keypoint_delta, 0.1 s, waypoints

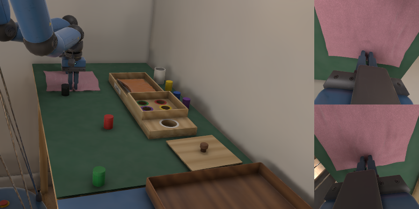R -299 557 1407, 0 100 0, 95 0 31, 11. L -358 557 1597, 1 100 0, -95 1 -31, 11. Base. Camera 563, 4 39 92, 99 -11 0

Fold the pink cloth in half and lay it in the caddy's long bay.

R500501500507499503496499499 L500502501504499501493500497 B500500500
